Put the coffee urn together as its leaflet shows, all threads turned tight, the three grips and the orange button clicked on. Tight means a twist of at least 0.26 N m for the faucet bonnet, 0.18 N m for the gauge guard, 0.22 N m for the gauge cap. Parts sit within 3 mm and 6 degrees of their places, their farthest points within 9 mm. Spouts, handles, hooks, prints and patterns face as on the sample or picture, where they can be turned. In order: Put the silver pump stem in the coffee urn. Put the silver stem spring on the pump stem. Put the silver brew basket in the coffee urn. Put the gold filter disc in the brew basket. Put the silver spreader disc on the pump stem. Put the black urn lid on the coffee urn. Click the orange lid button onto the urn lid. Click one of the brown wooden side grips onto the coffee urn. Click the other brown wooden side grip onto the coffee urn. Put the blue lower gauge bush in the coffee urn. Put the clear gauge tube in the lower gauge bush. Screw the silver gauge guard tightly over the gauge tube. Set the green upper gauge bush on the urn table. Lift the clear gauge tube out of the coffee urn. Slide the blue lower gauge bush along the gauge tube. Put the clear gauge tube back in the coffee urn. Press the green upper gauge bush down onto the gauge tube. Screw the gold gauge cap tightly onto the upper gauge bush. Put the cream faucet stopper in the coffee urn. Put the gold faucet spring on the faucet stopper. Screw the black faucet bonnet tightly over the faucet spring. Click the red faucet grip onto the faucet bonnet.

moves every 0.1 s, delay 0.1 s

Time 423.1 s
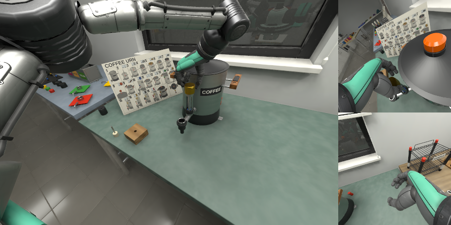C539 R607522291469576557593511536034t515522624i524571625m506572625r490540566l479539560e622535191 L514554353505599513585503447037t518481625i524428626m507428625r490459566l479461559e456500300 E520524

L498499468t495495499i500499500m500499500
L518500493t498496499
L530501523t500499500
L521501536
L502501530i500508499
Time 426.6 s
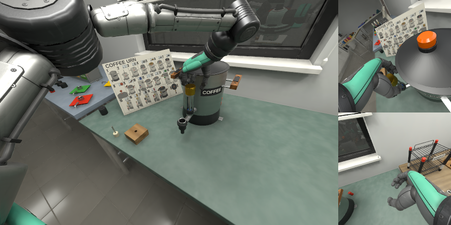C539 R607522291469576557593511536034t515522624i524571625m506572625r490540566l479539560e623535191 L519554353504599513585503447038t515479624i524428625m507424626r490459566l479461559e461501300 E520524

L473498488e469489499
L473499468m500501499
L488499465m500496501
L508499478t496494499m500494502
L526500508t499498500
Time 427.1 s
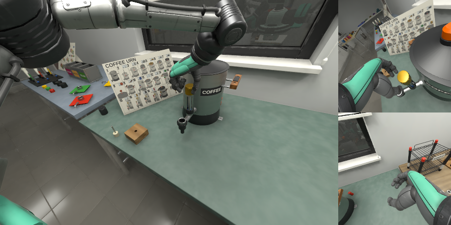C539 R607522291469576557593510536034t515522624i524571625m506572625r490540566l479539560e623535191 L511554344506599514585503447035t515480624i524428625m506431624r490459566l479461559e449496300 E520524

L529501532
L513501536e521508501
L494501521501500499500i500508499e498501501
L478499492501493500500i500501500m501506499e482494500
L476499471501486500500t500501500m501501500e484490497
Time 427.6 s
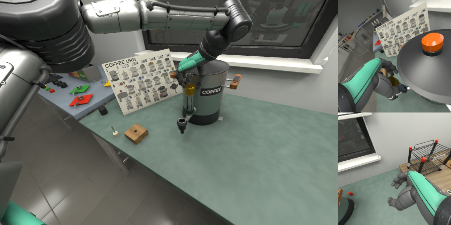C539 R607522291469576557593511536034t515522624i524571625m506572625r490540566l479539560e622535191 L515554354505599514585503448036t515478625i524428625m506427625r490459566l479461559e458499300 E520524

L492498479500482500500e508490493
L509499500500483500500t497495499m500499500e529501495
L515500509499489500500t500497499
hold
Lt501500500
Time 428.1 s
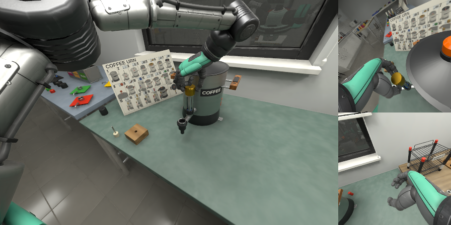C539 R607522291469576557593511536034t515522624i524571625m506572625r490540566l479539560e622535191 L515555350501599514595503470037t514478624i524427625m507427625r490459566l479461559e462499298 E520524

L499498499
hold
hold
hold
Li500502500
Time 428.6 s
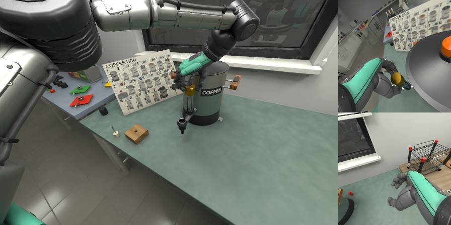C539 R607522291469576557593511536034t515522624i524571625m506572625r490540566l479539560e623535191 L515554350502599514595503470037t515479624i524427625m506427625r490459566l479461559e463499298 E520524

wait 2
L501500501t500496500i500501500m500505500
L501501501500499501500i499500500
Lt500496500m500501500
Lt500494499i499505499m500504498
L500500500t502478494i499513497m499512496r500500497l500500498
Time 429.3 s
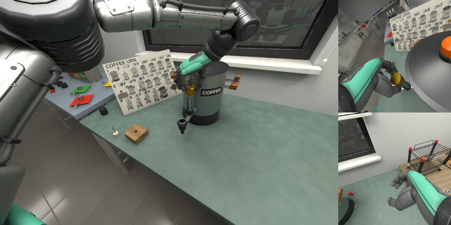C539 R607522291469576557593511536034t515522624i524571625m506572625r490540566l479539560e623535191 L515555350501599514596504471033t515476624i523427626m506428625r490459566l479461559e464499299 E520524

Lt504464486i498521494m499520492
Lt503469489i498517496m499517494r500500497l501500497
Lt503472490i498515496m500515494r500500497
Lm500515495l501499498
Lr500500497l500500498
hold
L500500500501504500500r500500497l500500498
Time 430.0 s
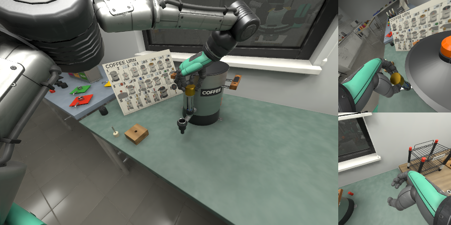C539 R607522291469576557593511536034t515522624i524571625m506572625r490540566l479539560e623535191 L515555350501599514596504471030t515474624i523429625m506430625r490460561l479460555e464499299 E520524

L499500500501512500500
L499500500500518500500
L499500501500520500500t502468488i499517495m500516494r499499498l500499498
L499500501500520500500t501464485i498519494m500518493
L499500501500520500500t502461482i498521493m500519491e481492498
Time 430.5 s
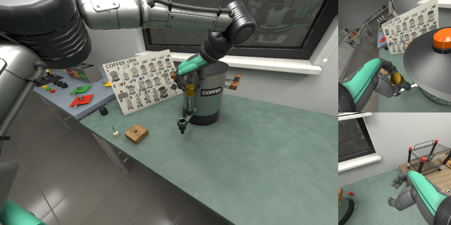C539 R607522291469576557593511536034t515522624i524571625m506572625r490540566l479539560e623535191 L515555350504599514588504452030t517475624i523429625m506431625r490459558l479460552e458497299 E520524

L500500501500516500500t501461482m500519492r500499499l500499499
hold
L500500501500503500500r500498499
hold
hold
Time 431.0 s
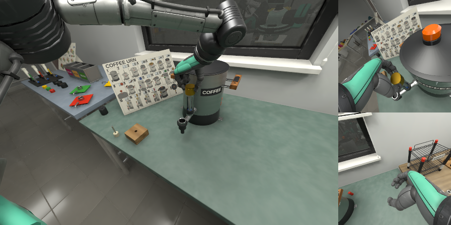C539 R607522291469576557593511536034t515522624i524571625m506572625r490540566l479539560e623535191 L515554350506599513576504435029t517474624i524430625m506431625r490458556l478458551e452495298 E520524

L500500502500507500500
L500500502500513500500
L500500503500517500500t500461482i498520494
L500500503501517500500
L500500503501512500500
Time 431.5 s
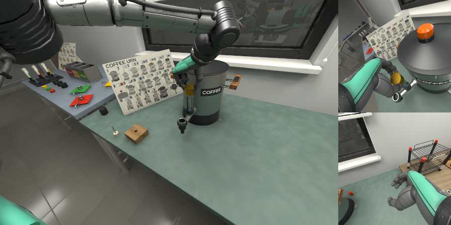C539 R607522291469576557593511536034t515522624i524571625m506572625r490540566l479539560e623535191 L515554350508599512565504425029t517475624i524430625m506431625r490457556l478458551e447495298 E520524

hold
Lt499461482
L501500502
hold
L500500502500504500500
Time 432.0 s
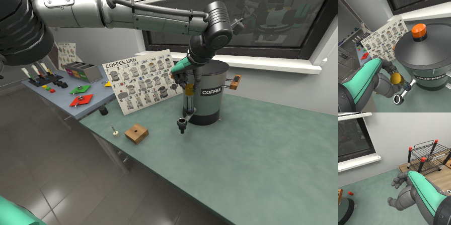C539 R607522291469576557593511536034t515522624i524571625m506572625r490540566l479539560e623535191 L515554350509599511557504418029t517475624i524430625m506431625r490457556l478458551e444495299 E520524

L500500503500510500500
L500500503500516500500
L499500503500518500500e481501499
L500500503500515499500
L500500503t498461482
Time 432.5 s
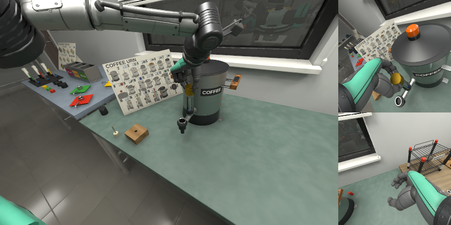C539 R607522291469576557593511536034t515522624i524571625m506572625r490540566l479539560e623535191 L515554350511599509542504409029t517475624i524430625m506431625r490457556l478458551e439495298 E520524

L500500502501503500500
hold
hold
Lt498469489i498514496m500514495
L500501503t499489498i499505499m500505499
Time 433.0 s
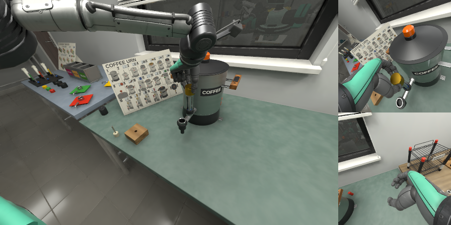C539 R607522291469576557593511536034t515522624i524571625m506572625r490540566l479539560e623535191 L514554350512599509536504407029t516475624i524430625m505431625r490457556l478458551e436495298 E520524

Lt500501500i500499500m500499500
L500500502t500501500
L500499502t500500499i500498500m500498500
L500497501t500500499i500497500m500498500
L499488500t500505499i500494500m500494500r500501501l500501501
L498480499t500503500i500497500m501497500r500501502
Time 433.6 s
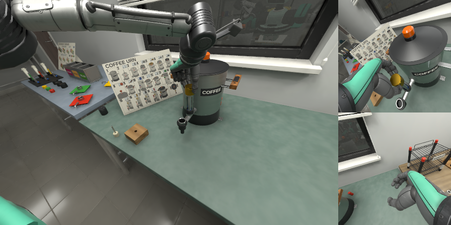C539 R607522291469576557593511536034t515522624i524571625m506572625r490540566l479539560e623535191 L515554350512599509536504407036t516480624i524428625m505429625r490457556l478458551e436495298 E520524

L490482498i500501500m501500500l500501501
L480492497499499501500t499499501r500500504l501502503e484496494
L468500496t499498500m500501500r500501503l501501505
L459503495499499502500t499498500e463509495
L451507495499499502500r500502504l500500502e455518496
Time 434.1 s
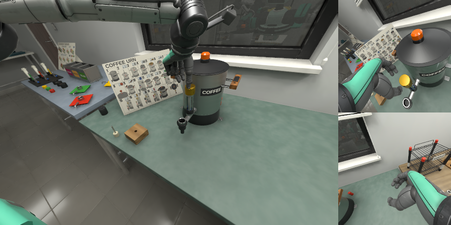C539 R607522291469576557593511536034t515522624i524571625m506572625r490540566l479539560e623535191 L507548349511599509536504407040t515482624i524427625m506427625r490458560l479461554e429494295 E520524

L446511495498499502500m500499500l500500502e452522493
L445514496498499502500r500501503e451528491
L445516497499499502500t500499500r500500502l500500502
L446519498499498502500
L448521498499498502500r500499502l501500502
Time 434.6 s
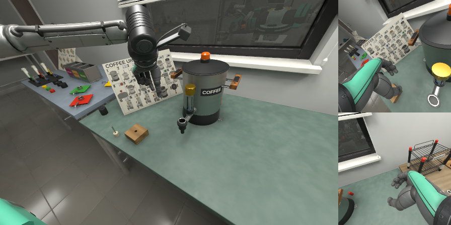C539 R607522291469576557593511536034t515522624i524571625m506572625r490540566l479539560e623535191 L481554347508599507538504407039t515481624i524427625m506426625r490460564l478461558e406506291 E520524

L448523499498498503500e464535481
L449525500498498503500e466535478
L449527501499498503500
L451529501499498502500
L452531501499497502500
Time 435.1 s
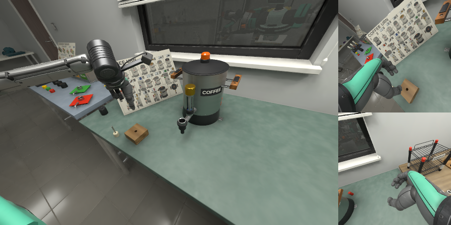C539 R607522291469576557593511536034t515522624i524571625m506572625r490540566l479539560e623535191 L455565347504600506541504409038t515480624i524427625m506426625r490459566l479461560e388522280 E520524

L453532501499497503500
L456534500499498503500
L458534500499498503500
L467531499499498502500
L477524499499498502500
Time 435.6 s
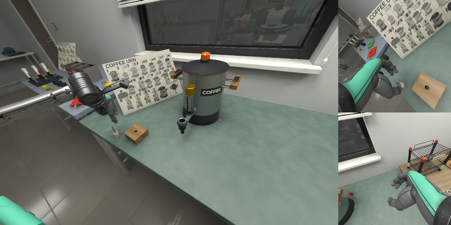C539 R607522291469576557593511536034t515522624i524571625m506572625r490540566l479539560e623535191 L432582347500600504544503410038t515480624i524427625m506426625r490459566l479461560e378536266 E520524

L489513499
L496504500
L500500500
hold
hold
L501512500500499500500m500501500
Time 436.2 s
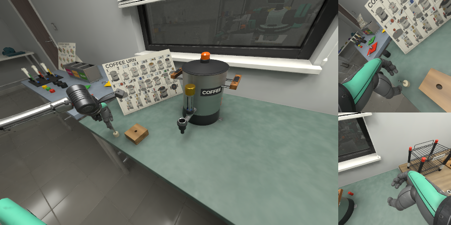C539 R607522291469576557593511536034t515522624i524571625m506572625r490540566l479539560e623535191 L426588347499600503546503411038t515480624i524427625m506426625r490459566l479461560e377539263 E520524

L502525500t500496500i499502500m500502500r500500499l500500499
L501532500500499500500t500499500i500501500
L500529500t500499500
L499525500t500495500i500503500m500503500r500500499l500500499
L500521500t500496500i500504500m500504500r500500501l500500501
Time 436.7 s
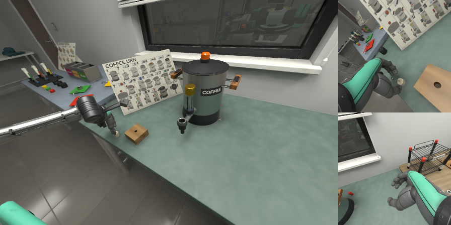C539 R607522291469576557593511536034t515522624i524571625m506572625r490540566l479539560e623535191 L426599347499600503547503412035t515478624i524428625m506428625r490460566l479461559e377538264 E520524

L500513499i500504500m500504500r500500501l500500501
Lt500497500i500504500m500504500
Li500504500m500504500
Lt500497500i500504500m500504500
L500499500500500501500t500497500i500504500m500504500
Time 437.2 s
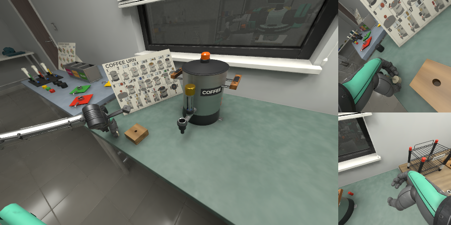C539 R607522291469576557593511536034t515522624i524571625m506572625r490540566l479539560e623535191 L426605347499600503547503412023t515473624i524434625m506434625r490460566l479461560e378538265 E520524

Lt500496500i500504500m500504500
Lt500501500i500504500m500505500
Lt500498500i500501500m500501500
L500500500t500492498i499502499m500502498r500500498l500500499
Lt501485496i499504498m500504497r500500497l501500497
